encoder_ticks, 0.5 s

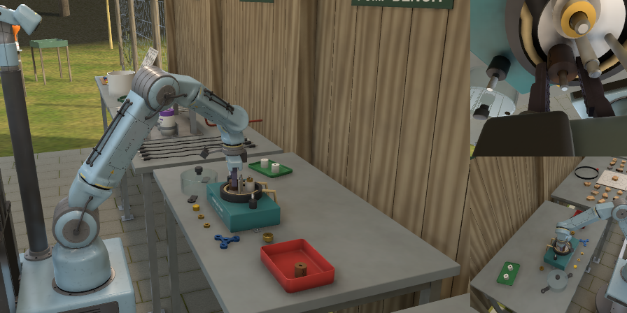R joints 2 30 28 97 -35 67 26, 548 152 101, 0 0 -100, -22 -97 0, 28. Torso joints 393. Base. Camera 91 -1230 671, 30 90 -32, 95 -32 -1
2072,2391,2365,3150,1653,2813,2344,28,393,0,0,2048

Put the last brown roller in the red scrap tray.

2074,2365,2368,3114,1650,2883,2303,18,393,0,0,2048
